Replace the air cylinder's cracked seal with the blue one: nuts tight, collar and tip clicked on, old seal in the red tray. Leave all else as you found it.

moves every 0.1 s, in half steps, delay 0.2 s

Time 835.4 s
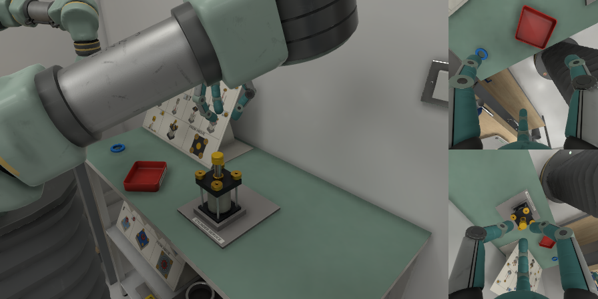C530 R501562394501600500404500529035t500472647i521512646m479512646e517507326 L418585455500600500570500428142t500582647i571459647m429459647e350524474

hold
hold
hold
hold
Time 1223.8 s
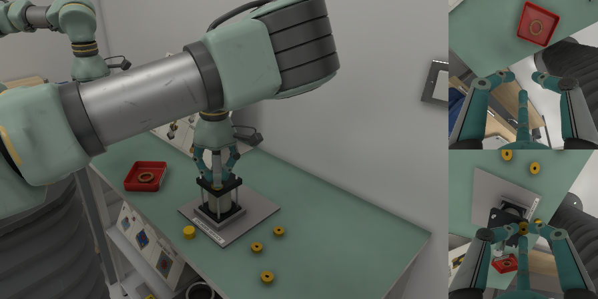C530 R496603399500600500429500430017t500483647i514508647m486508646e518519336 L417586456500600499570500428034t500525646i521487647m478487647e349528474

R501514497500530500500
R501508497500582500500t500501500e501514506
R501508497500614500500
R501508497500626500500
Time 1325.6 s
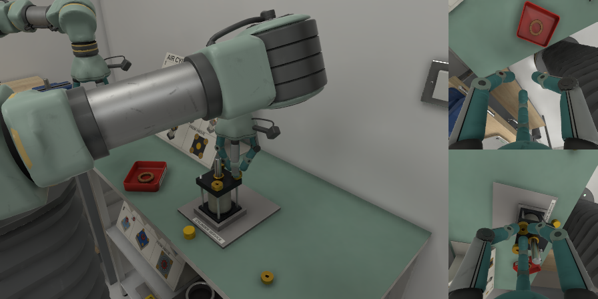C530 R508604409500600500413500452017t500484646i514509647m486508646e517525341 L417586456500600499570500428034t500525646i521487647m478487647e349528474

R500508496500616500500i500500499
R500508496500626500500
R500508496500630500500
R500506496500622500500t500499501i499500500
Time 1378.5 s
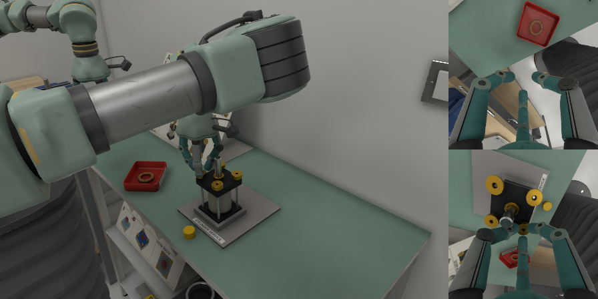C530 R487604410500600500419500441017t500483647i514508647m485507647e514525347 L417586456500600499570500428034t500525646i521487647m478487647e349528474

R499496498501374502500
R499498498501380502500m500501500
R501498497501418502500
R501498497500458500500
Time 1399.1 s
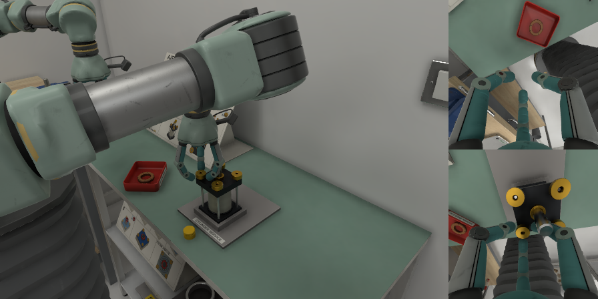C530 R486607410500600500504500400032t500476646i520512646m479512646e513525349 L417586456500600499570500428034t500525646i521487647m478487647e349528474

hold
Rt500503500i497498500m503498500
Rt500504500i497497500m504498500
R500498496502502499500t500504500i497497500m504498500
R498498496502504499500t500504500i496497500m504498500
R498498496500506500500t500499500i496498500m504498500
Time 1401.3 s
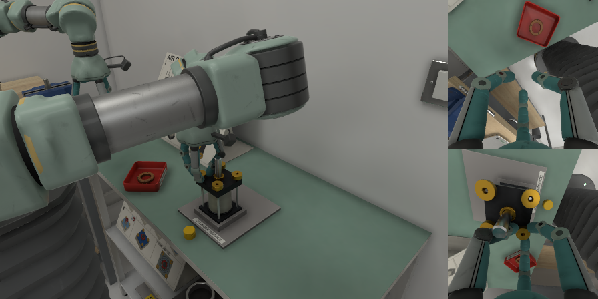C530 R487607410500600500407500463020t500482646i516507646m486513646e515531347 L417586456500600499570500428034t500525646i521487647m478487647e349528474

R499496498501452502500t500498500i502501500m498500500
R499498498501410502500t500497500i502501500m497501500
R499498498503382501500
R499498498502372499500
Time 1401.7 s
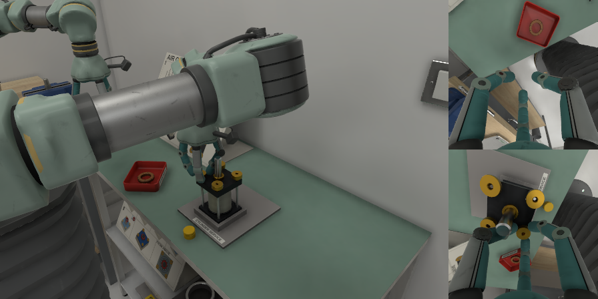C530 R487607410500600500419500441025t500479646i519508646m484514646e514530348 L417586456500600499570500428034t500525646i521487647m478487647e349528474

R498498496500370500500
R498498496500376500500
R500498496500412500500t500499500i501502500m499499500
hold
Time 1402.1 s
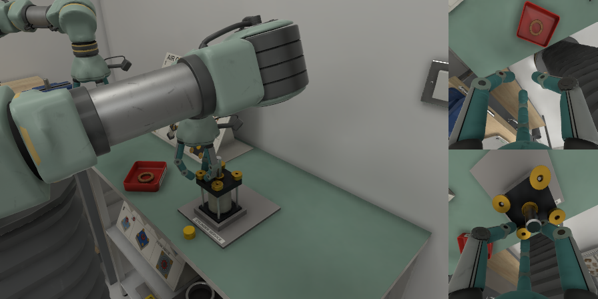C530 R486607410500600500484500401028t500478646i519508646m482514647e514526349 L417586456500600499570500428034t500525646i521487647m478487647e349528474

Ri501502500m498499500
Ri501501500
Ri501501500
Rt500503500i496499500m503496500
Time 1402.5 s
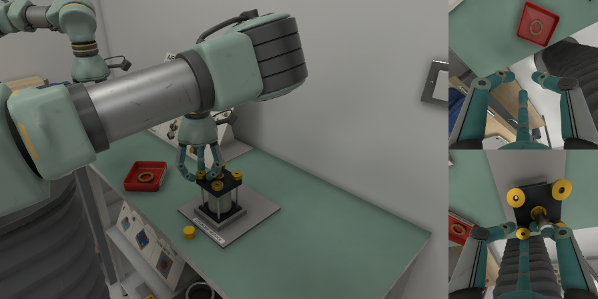C530 R486607410500600500504500400030t500477646i520511646m480513647e513525349 L417586456500600499570500428034t500525646i521487647m478487647e349528474

Rt500504500
R499496498500504500500i496498500m504496500
Rt500504500i496498500m504497500
R499498498500506500500t500501500i497499499m503498499
Rt500505498i492496496m508495496
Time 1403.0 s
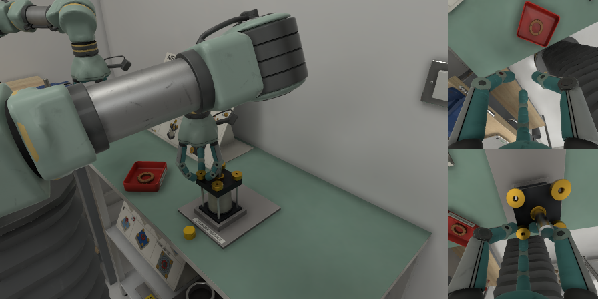C530 R486607410500600500502500400023t500480647i517510647m483510647e513525349 L417586456500600499570500428034t500525646i521487647m478487647e349528474

R501498497500512500500t500509496i487493493m513492493
R501498497500548500500t500510495i486492492m514491492e499504503
R501498497500588500500i487493493
R501496497502616499500m512491493
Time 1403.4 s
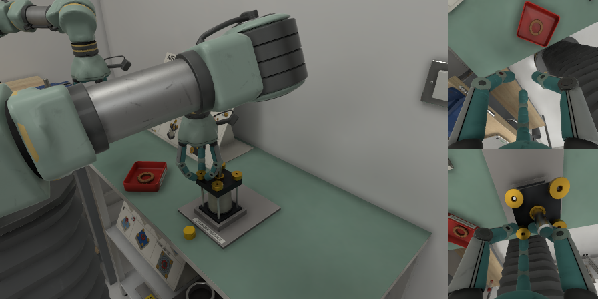C530 R486607410500600500485500401021t500482646i516508646m485511646e513525349 L417586456500600499570500428034t500525646i521487647m478487647e349528474

R499496498502626499500t500505498i490498496m507491496
R498496496500630500500t500505498i488501496m505487495
R498496496500624500500t500507497i486503495m505483494
R499496498500586500500t500508496i485503494m506482493
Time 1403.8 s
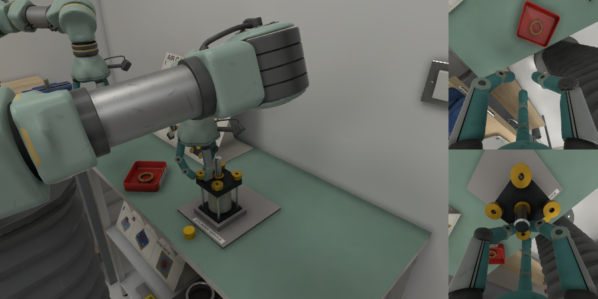C530 R487607410500600500427500432021t500482646i517504646m487515646e514528348 L417586456500600499570500428034t500525646i521487647m478487647e349528474

R498496501500544500500t500509496m506481493
Ri487501495
Rt500510495m505481493
Rt500511495i489499496
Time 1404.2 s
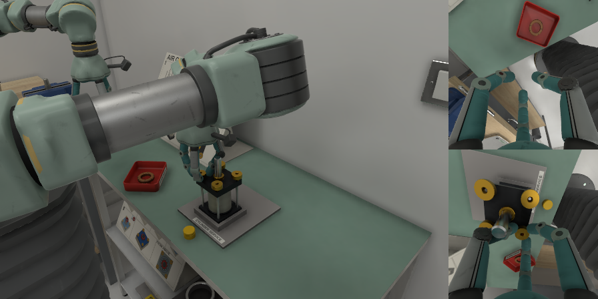C530 R486607410500600500407500464020t500481646i514508645m488514646e515530347 L417586456500600499570500428034t500525646i521487647m478487647e349528474

Rt500508497i492499497m506488495
R501496502502498499500t500503499i497500499m502495499
R501496502502488499500t500499500i501500500m499500500
R501498502502450499500t500498500i501501500m497500500
R501498502500408500500t500496500i502501500m496500500
R500498500500380500500t500497500i501501499
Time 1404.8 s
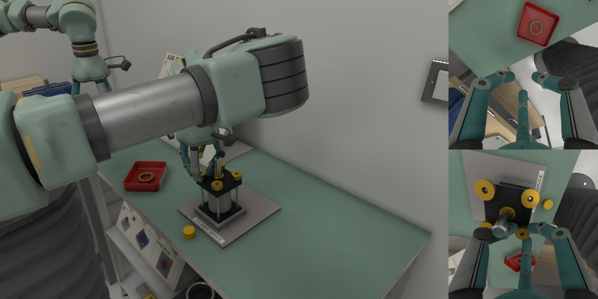C530 R486607410500600500408500460023t500480646i516508646m487516646e514530348 L417586456500600499570500428034t500525646i521487647m478487647e349528474

R499498498500370500500t500499500
R498498496501368502500
R498496496501376502500i499499499
R500496496501414502500
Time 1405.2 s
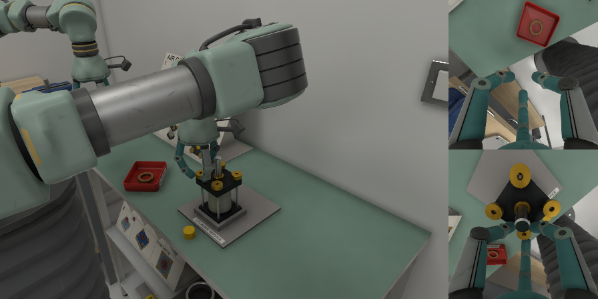C530 R487607411500600500457500410028t500477646i518510645m484515646e513526349 L417586456500600499570500428034t500525646i521487647m478487647e349528474

R501496497502456499500
hold
Ri500499500
hold
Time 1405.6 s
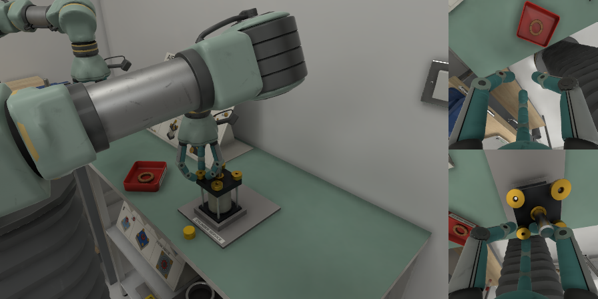C530 R487607411500600500504500400027t500477646i518510645m484515646e513525349 L417586456500600499570500428034t500525646i521487647m478487647e349528474

Rt500503501i500500502m500494501
R498498496500502500500t500504501i499499502m501493501
R498498496500504500500t500505500i498499501m502494500
R499498498500504500500t500506499i496498500m499498499
R501498497500506500500t500502499i499499499m502497498
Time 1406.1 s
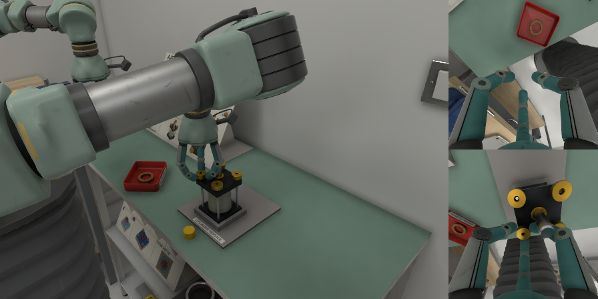C530 R486607410500600500503500400024t500480647i517510647m483511648e513525349 L417586456500600499570500428034t500525646i521487647m478487647e349528474

Rt500505497i494497497m508494496
R498498496500512500500t500508496i490494495m513491494
R499498498500548500500
R501498497500588500500m511492495
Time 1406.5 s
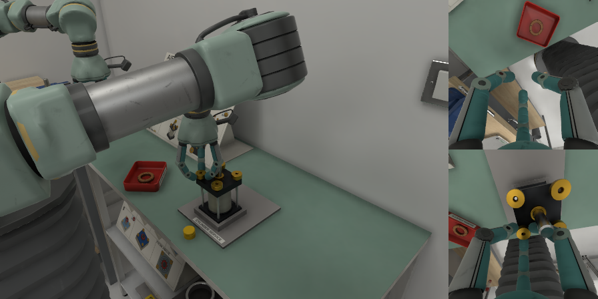C530 R486607411500600500500500400022t500482646i516509646m484511647e513525349 L417586456500600499570500428034t500525646i521487647m478487647e349528474

R501498497500616500500i490496496m509492495
R501498497500626500500t500509496i487498494m510489494
R499498498500630500500t500508497i488502496m507487495
R499496498500624500500i486503495m506484494
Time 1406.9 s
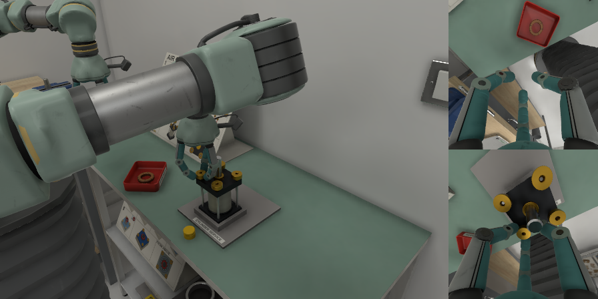C530 R487607411500600500450500413021t500483646i518505646m487514646e514528348 L417586456500600499570500428034t500525646i521487647m478487647e349528474

R497496499500586500500t500510496i485503495m505480494
R498496501500544500500t500511495i484503495m506478493
Rm506478493
hold
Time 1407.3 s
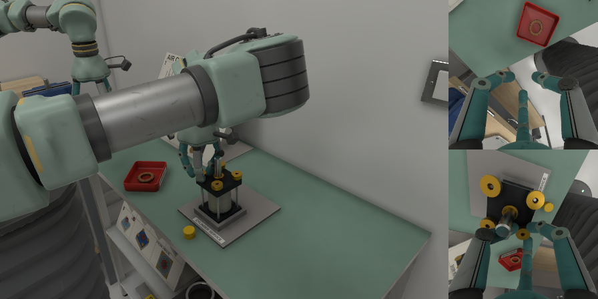C530 R487607410500600500408500461020t500482647i516506645m489516646e515531348 L417586456500600499570500428034t500525646i521487647m478487647e349528474

Ri485502494
Rt500509496i491498496m507486494
R498496501t500503499i496501499m502495499
R498494501t500499500i500501500m499500500
Rt500498500i501502500m498501500
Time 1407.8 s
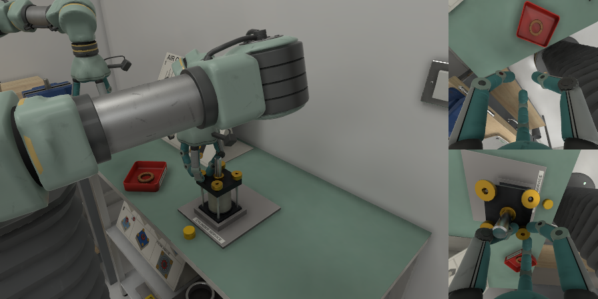C530 R487607410500600500407500464021t500482647i517505646m489516646e515531348 L417586456500600499570500428034t500525646i521487647m478487647e349528474

R499492498t500497500i502502500m496501500
R499484498t500496500i502503500m496501500
R498474496t500496500i503505500m494499500
R498458496502498499500m494497500
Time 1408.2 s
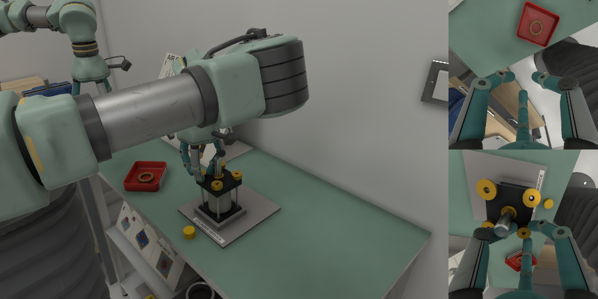C530 R487606411500600500407500464027t500479647i520508646m486517646e515530348 L417586456500600499570500428034t500525646i521487647m478487647e349528474

R500446496502494499500i501503500m495496500
R503442494500488500500m497497500
R506448490500484500500
R509460486500478500500m499499500
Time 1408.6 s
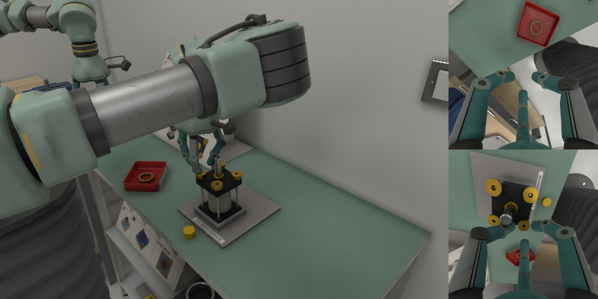C530 R487598410500600501408500461033t500476647i521512646m480514646e514525346 L417586456500600499570500428034t500525646i521487647m478487647e349528474

R510470484500476500500
R512478480500474500500
R516484478500472500500
R518490475500472500500
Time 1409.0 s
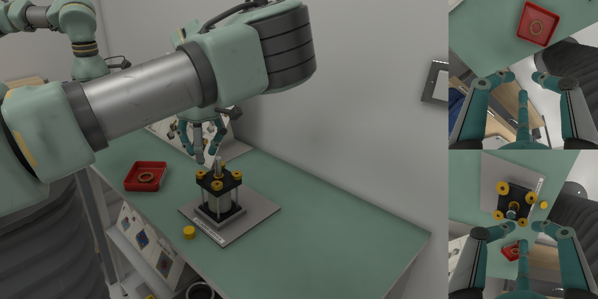C530 R488592408500600501414501449033t500476647i521512646m479513646e515520343 L417586456500600499570500428034t500525646i521487647m478487647e349528474

R520494474500474500500
R518496475500476500500
R517498476500476500500
R517498476500478500500
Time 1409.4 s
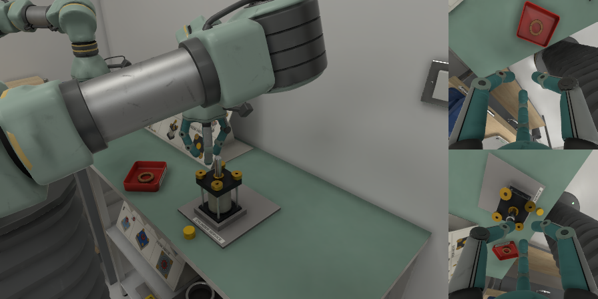C530 R492591404500600500424500435033t500476647i521512646m479513646e517519339 L417586456500600499570500428034t500525646i521487647m478487647e349528474

R517498476500478500500
R516498478500480500500
R513498482500482500500
R510498485500488500500
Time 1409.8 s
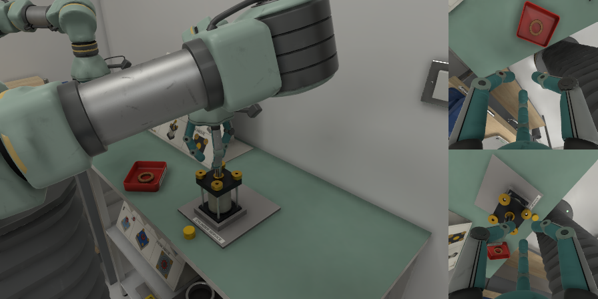C530 R495591401500600500434500425033t500476647i521512646m479513646e518518335 L417586456500600499570500428034t500525646i521487647m478487647e349528474

R506496490500492500500
R503496494
hold
hold
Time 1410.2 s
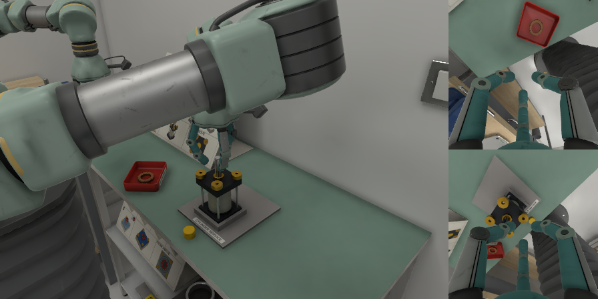C530 R497591399500600500438500421033t500476647i521512646m479513646e519518333 L417586456500600499570500428034t500525646i521487647m478487647e349528474

hold
R498500496500496500500
R498504496500492500500
R498510496500486500500
R499514498500482500500
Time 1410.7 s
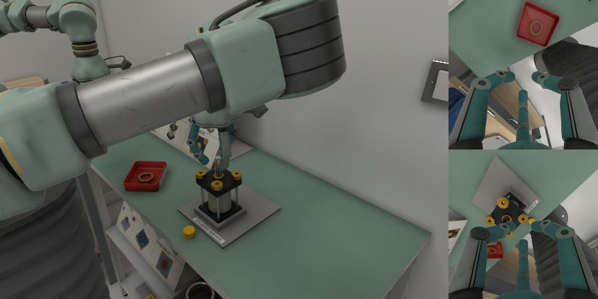C530 R497592399500600500440500420033t500476647i521512646m479513646e519518333 L417586456500600499570500428034t500525646i521487647m478487647e349528474

R499522498500478500500e499506507
R499532498500478500500
R498544496
R498552496
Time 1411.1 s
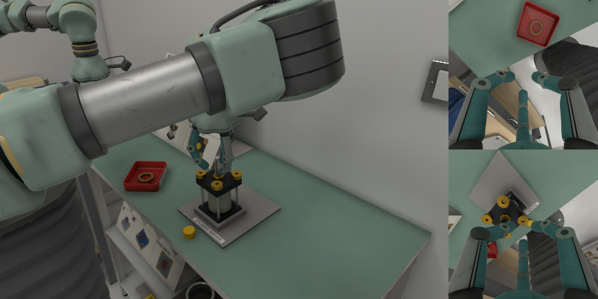C530 R497596399500600500450500413033t500476647i521512646m479513646e519519334 L417586456500600499570500428034t500525646i521487647m478487647e349528474

R500550496
R501540497
R499526498
R499516498
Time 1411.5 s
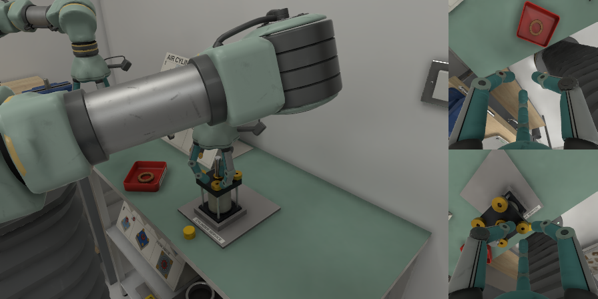C530 R497605399500600500453500412033t500476647i521512646m479513646e519525335 L417586456500600499570500428034t500525646i521487647m478487647e349528474

R498508496
R498504496
hold
hold
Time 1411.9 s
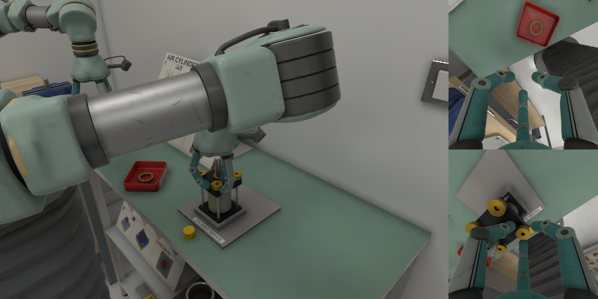C530 R496607399500600500453500412033t500476647i521512646m479513646e519526335 L417586456500600499570500428034t500525646i521487647m478487647e349528474

hold
R499498498t500505500i497499500m503498500
R500498500502502499500i496498500m504497500
R500498500502504499500t500506500
R499498498500506500500t500506500i496498500m504497500
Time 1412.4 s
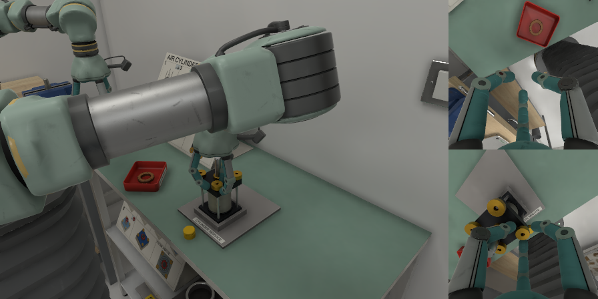C530 R496607399500600500452500412027t500480647i519511646m481511647e519527335 L417586456500600499570500428034t500525646i521487647m478487647e349528474

Rt500503500m500499500
R498498496500512500500t500500499i496498500m500500499
R500498496500548500500t500504498i498499499m504498498
R500498496500588500500t500508497i494497497m509495496
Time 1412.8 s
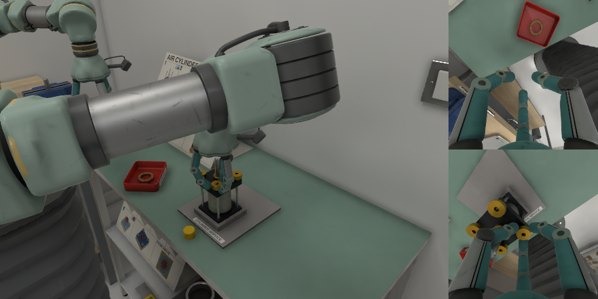C530 R496607399500600500449500414023t500482647i517510647m481511647e519527335 L417586456500600499570500428034t500525646i521487647m478487647e349528474

R498498496500616500500t500511496i491496495m511493495
R498498496500626500500
R498496496500628500500t500510496i489495495m511492495
R498496496500622500500t500511495i488494494m513491494
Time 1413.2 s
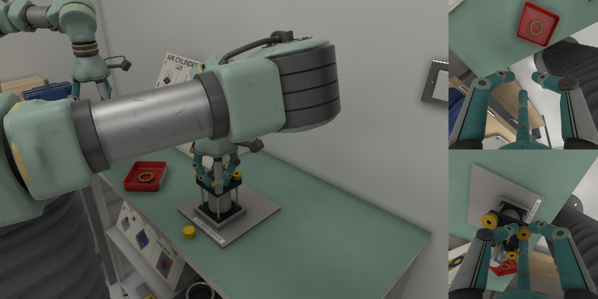C530 R497607399500600500409500459021t500483647i516509646m483511646e520530334 L417586456500600499570500428034t500525646i521487647m478487647e349528474

R499496498500586500500t500512494i486493493m514490493
R499498498500544500500
Rt500510495i488495494m511492494
Rt500508497i490496496m509493496
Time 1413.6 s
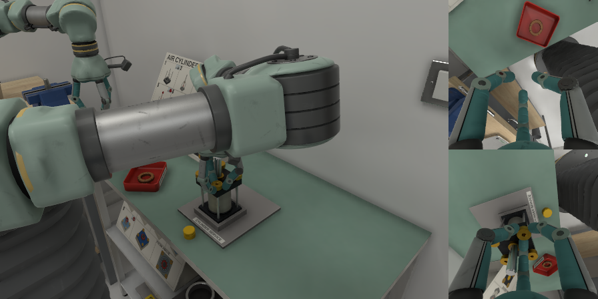C530 R497608399500600500401500515020t500484647i516509646m483510646e521533334 L417586456500600499570500428034t500525646i521487647m478487647e349528474

hold
Rt500506498i492497497m507494497
R497496499500498500500t500502499i497499499m503498499
R496498500500488500500t500499500i501500500m499500500
R496498500500450500500t500498500i502501500m498501500
R497498499500410500500t500497499i502502499m497502499
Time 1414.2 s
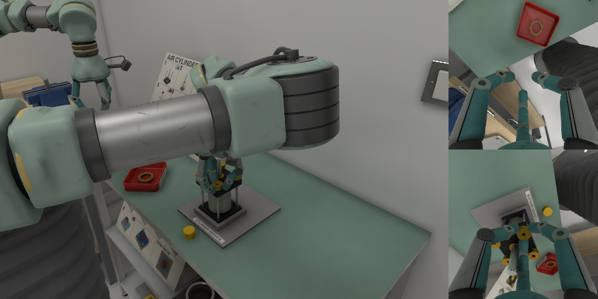C530 R496607399500600500401500514023t500482647i517509647m483511647e521533334 L417586456500600499570500428034t500525646i521487647m478487647e349528474

R497498499500380500500t500497499i503502500m497503500
R499498498500372500500m499501500
R499496498502368499500t500497500i501501500
R501496497503376501500m500499500
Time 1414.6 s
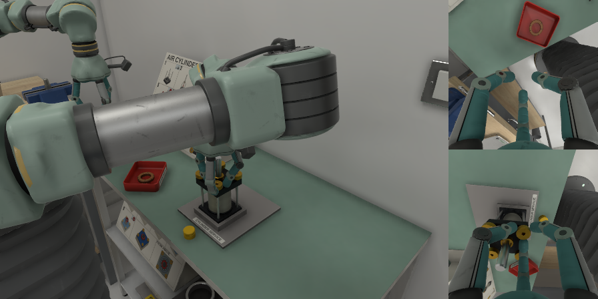C530 R496608399500600500412500453029t500479646i520511646m480513647e520530335 L417586456500600499570500428034t500525646i521487647m478487647e349528474

R500498496500414500500
R499498498500456500500
R498498496
hold
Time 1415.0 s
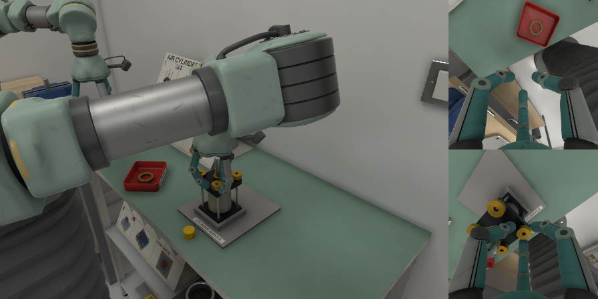C530 R496607399500600500452500412031t500477647i520511646m480512647e519527336 L417586456500600499570500428034t500525646i521487647m478487647e349528474

hold
R501498497500502500500t500504500i497499501m503498500
R499498498500504500500t500505500i497498501m504497500
R499498498500506500500t500505500i496498500m504497500
Rt500505500i495497500m504497500
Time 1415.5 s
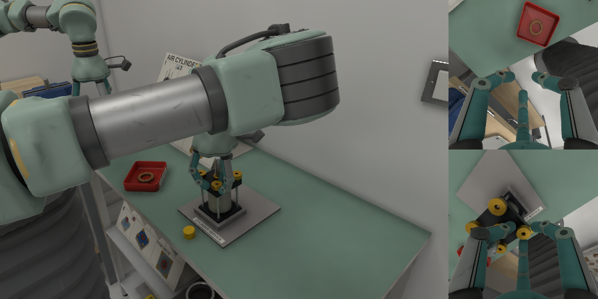C530 R496607399500600500453500412028t500478647i519511647m481511647e519527335 L417586456500600499570500428034t500525646i521487647m478487647e349528474

R499498498500506500500t500501499i498499499m501499499
R498498496500512500500t500504498i493496497m506496497e499498503
R498498496500548500500t500508496i488493494m511493494
R499498498500588500500t500511495i485492492m514492493
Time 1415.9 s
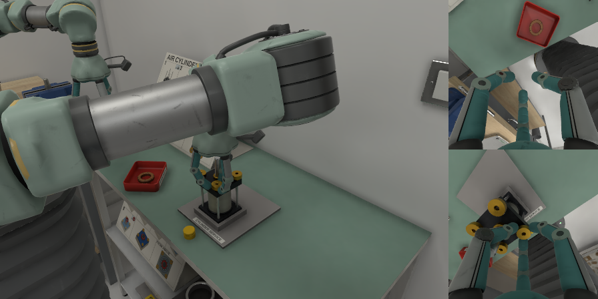C530 R496607399500600500450500414023t500481647i517510647m483510647e519527336 L417586456500600499570500428034t500525646i521487647m478487647e349528474

R499498498500616500500
R501496497500626500500
R499496498500628500500m512492493
R499496498499622498500
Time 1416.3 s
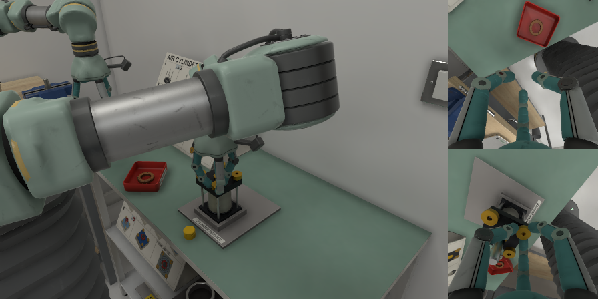C530 R496608399500600500413500451020t500482646i517509647m484509646e520530335 L417586456500600499570500428034t500525646i521487647m478487647e349528474

R499496498499586498500
hold
R498496496500514500500i484495493m511491494
hold
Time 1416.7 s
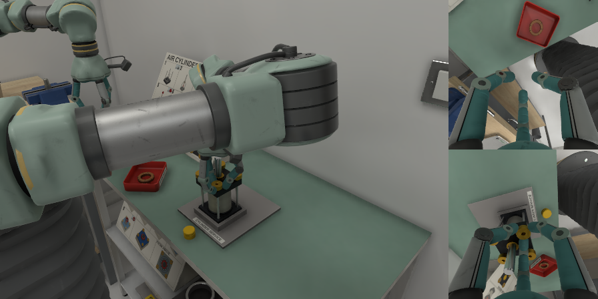C530 R496608399500600500401500513020t500482646i517508647m485510646e520533335 L417586456500600499570500428034t500525646i521487647m478487647e349528474

hold
R498496496502498499500t500508497i488496495m508492496
R498496496502488499500t500503499i496499499m503497499
R498496496500450500500t500499500i501500500m499500500
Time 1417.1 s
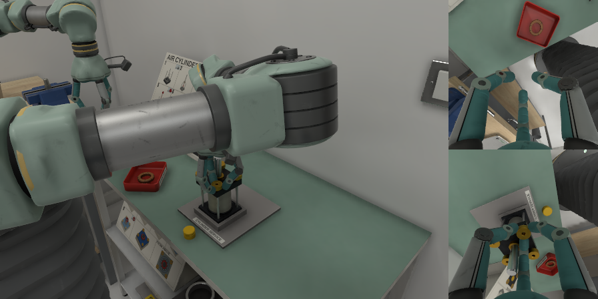C530 R496608399500600500401500516021t500482646i517508647m485510646e520533334 L417586456500600499570500428034t500525646i521487647m478487647e349528474

R498496496500410500500t500498500i502501500m498501500
R499498498500382500500t500497499i503501499m498502499
R499498498501372502500t500497499
R499498498501370502500t500498500i502501500m499502500
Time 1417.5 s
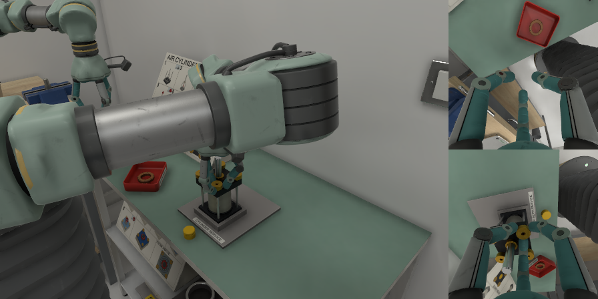C530 R496607399500600500402500481025t500480647i519509647m483511647e520531335 L417586456500600499570500428034t500525646i521487647m478487647e349528474

R501498497500376500500i501502500m498501500
R501498497500412500500
Rt500499500m498500500
hold
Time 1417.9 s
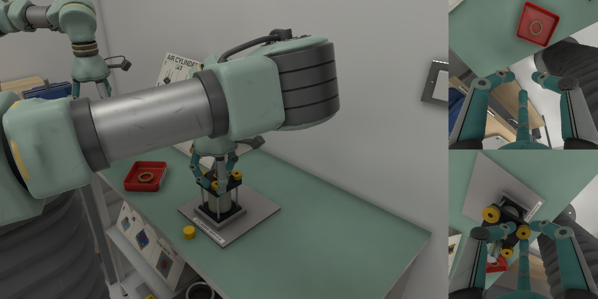C530 R496608399500600500443500418029t500477646i521511646m481512646e519527336 L417586456500600499570500428034t500525646i521487647m478487647e349528474

R498498496
hold
Rt500504500i496499500m502498500
Ri496498500m503497500
R499498498500504500500t500504500i496498500
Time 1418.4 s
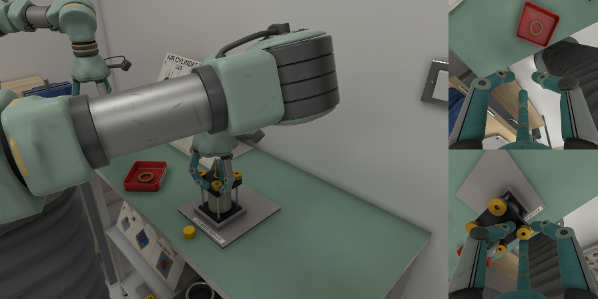C530 R496607399500600500453500412031t500476646i521511646m480512646e519527336 L417586456500600499570500428034t500525646i521487647m478487647e349528474

Rt500504500i496498500m503498500
R499498498500506500500t500499500i499500500m503498500e499498503
Rt500501500i498499499m501500500e499498503
R499498498502512499500t500505498i493496497m505497498
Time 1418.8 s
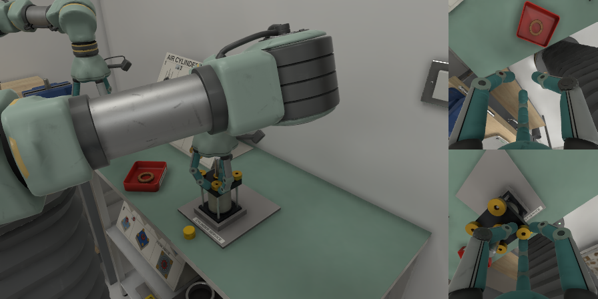C530 R496607399500600500451500413023t500481647i517510647m483510646e519527336 L417586456500600499570500428034t500525646i521487647m478487647e349528474

R499498498502546499500t500509496i488493494m510494494
R499498498500588500500t500507497i490494495m509494495
R498496496500616500500i490495495
R501496497500628500500i488498495
